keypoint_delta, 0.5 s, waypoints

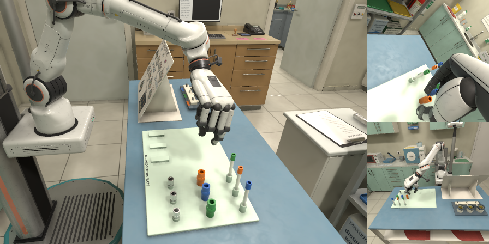R 93 410 605, -15 98 -14, 59 -2 -81, 17, tips 21 39 177, 22 93 178, 9 62 106, -14 57 94, -30 55 85. Base. Camera 541, 2 52 86, 100 -4 0

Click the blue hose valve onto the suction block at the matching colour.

R488546382497496474501496490t500500500i500500500m500500500r500500500l501500499 B500500500
